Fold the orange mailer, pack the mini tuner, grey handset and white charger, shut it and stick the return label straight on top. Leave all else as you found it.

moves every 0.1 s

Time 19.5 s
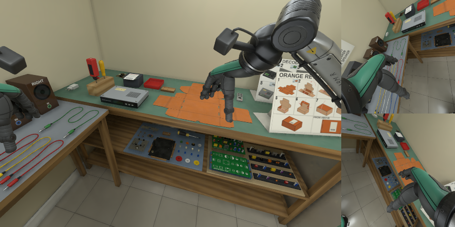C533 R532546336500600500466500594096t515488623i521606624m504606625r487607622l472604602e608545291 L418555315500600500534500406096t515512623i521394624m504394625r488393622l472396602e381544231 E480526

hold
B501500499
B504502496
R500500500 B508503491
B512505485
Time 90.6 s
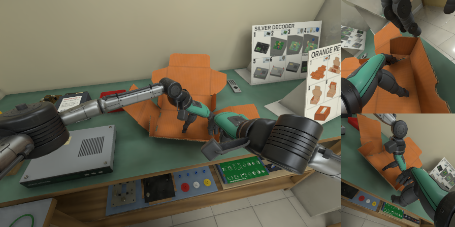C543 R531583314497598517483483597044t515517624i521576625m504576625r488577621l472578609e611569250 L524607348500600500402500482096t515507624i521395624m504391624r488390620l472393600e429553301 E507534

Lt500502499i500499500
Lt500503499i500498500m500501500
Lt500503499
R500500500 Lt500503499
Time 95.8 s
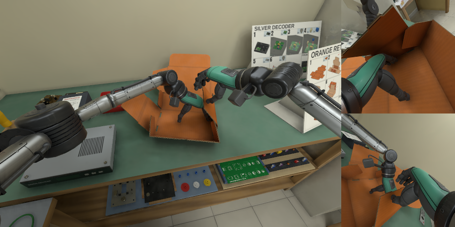C543 R527567351474590535446457572043t515518624i521576625m504576626r488577621l472579609e608564260 L521608361502600501400502492096t515515621i521393624m504391624r488390620l472393600e438554303 E507534

R524469485486513492500 Lm498499500
R512480474484519492500e502477512
R497498461485523492500t500499501
R486517454486525494500
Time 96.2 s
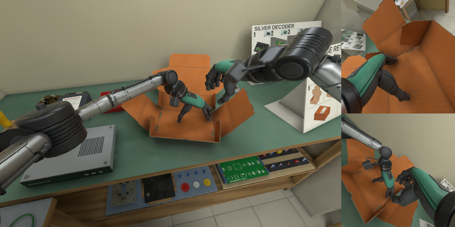C543 R532561340490597522461476589043t515518624i521576625m504576626r488577621l472579609e610556263 L522608361502600501400502492096t515515621i521393624m504391623r488390620l472393600e439554303 E507534

R477530454489524496500t500499500 Lt500499501
R474541461491522497500 Lm499499501
R473551469494518498500
R478546479496513499500
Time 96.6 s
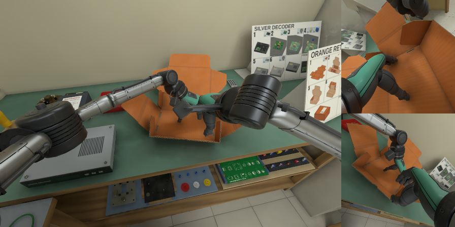C543 R521579322499599511492489599044t515517624i521576625m504576626r488577621l472579609e602562268 L522608361502600501400502492096t515515622i521393624m504391624r488390620l472393600e439554303 E507534

R488526490
R496508498
hold
Lt501499500m499498501
hold
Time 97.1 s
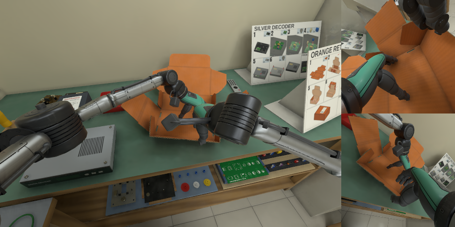C543 R519583321499599510495490599044t515517624i521576625m504576626r488577621l472579609e599565269 L522608361502600501400502492096t515515622i521393624m504391624r488390620l472393600e439554303 E507534

hold
R501501502
hold
R501501502
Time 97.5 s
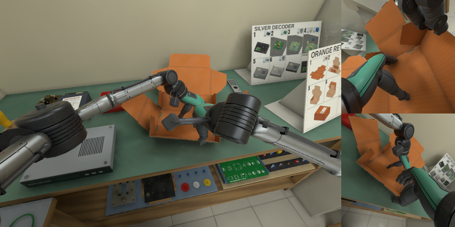C543 R519583321499599510495490599044t515517624i521576625m504576626r488577621l472579609e599565269 L521608361502600501400502492096t515515621i521393624m504391624r488390620l472393600e438554303 E507534

R501501502
hold
hold
R500517502501500500500t500502500i500498500m500497500r500498500l500499500e502503496 Lt500499501
R499533505t500505500i500495500m500494500r500495500l500496500e503508491
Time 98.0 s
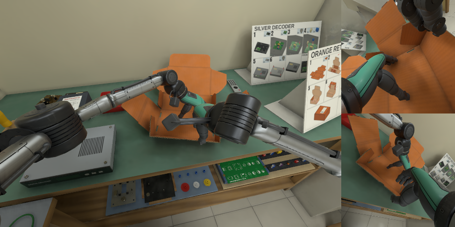C543 R519585322499599511495489599043t515517624i521576625m504575626r488577621l472579609e599566268 L522608361502600501400502492096t515515622i521393624m504391624r488390620l472393600e439554303 E507534

R500537510502501500500e501510491 Lt500498501
R501527516502502500500t500504500i500495500m500494500r500495500l500496500
R502512518501503500500t500504500i500495500m500494500r500495500l500496500 Lt501499500
R502499519499502500500i500495500m500494500r500495500l500496500
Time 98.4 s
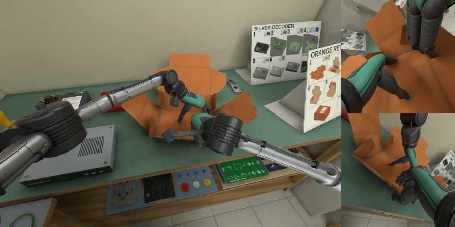C543 R519596326500599513497487599031t515523624i521569625m504568626r488570621l472574609e599569266 L521608361502600501400502492096t515514622i521393624m504391624r488390620l472393600e438554303 E507534

R502491519497502500500t500504500i500495500m500494500r500495500l500495500
R502490519496503500500t500499500i500495500m500494500r500495500l500495500
R502492517495504500500i500495500m500494500r500495500l500495500
R502494515495504501500t500499500i500495500m500494500r500495500l500494500 Lt501500500
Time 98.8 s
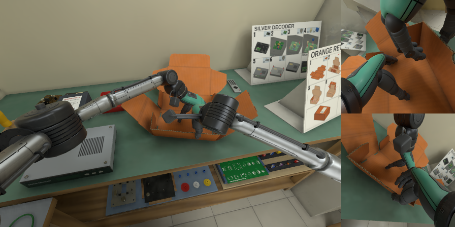C543 R520593333501600508500492600025t515522625i521564625m504561626r488564622l472568609e595567271 L521608361502600501400502492096t515515622i521393624m504391624r488390620l472393600e438554303 E507534

R502495513495504501500i500495500m500494500r500495500l500494500
R501496511496503500500i500495500m500494500r500495500l500494500 Lm499499500
R501498507496503500500i500495500m500494500r500495500l500494500
R501500503497502500500i500494500r500495500l501494500 Lt500499500
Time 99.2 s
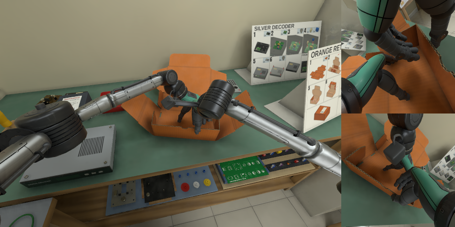C543 R520591337500600502505498600021t515520625i521557626m504554626r488558622l472561609e592566274 L521608361502600501400502492096t515515622i521393624m504391624r488390620l472393600e438554303 E507534

Ri500494500r500495500l501494500 Lt500499500
Rt500509499i500498499m500498499r500493500l500492500 Lt500499500
Rt501519496i500495497m500496498r500493500l500493500 Lt501500500
Rt503531491i499490494m501493496 Lt501500500
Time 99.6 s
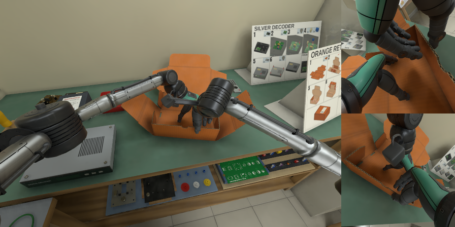C543 R520591337500600500507500600010t515525624i521551624m504549625r488550622l472551610e592566274 L521608361502600501400502492096t515515621i521393624m504391624r488390620l472393600e439554303 E507534

R500502501t504535486i499486493m501492495 Lt500500501
R500504501t504527488 L499505500
R500506501t503527488i498487494m500491495r500499500 L498491501499498502500t500499500
R500507501i497486494m500490496 L495475503498495502500e492484503
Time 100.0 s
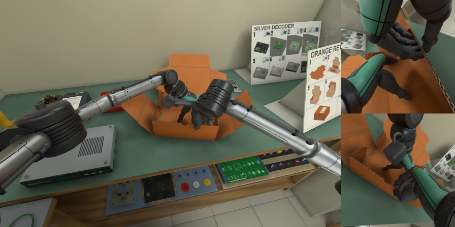C543 R520592337500600500507500600000t516535622i523547623m506547623r488548622l472549610e592566274 L521607361501600500400501491096t515514622i521393624m503390624r488390620l472393600e438554303 E507534

R500507501 L489457508497489501500m501500500
Rt503528488 L483451512495483500500t500501500m501501500
R500508500 L479457516492478499500t500501500
R500508500499501500500 L479468518489476499500
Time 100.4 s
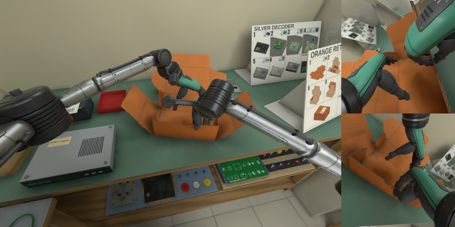C543 R520592337500600501507499600000t515534623i520546623m507546624r488547622l472549610e592566274 L515589365502600494405500470096t515515622i521393624m504390624r488390620l472393600e432545304 E507534

L478477520486475498500
L478480521486475498500
L478481521486475498500
L479482520486475497500e497486501
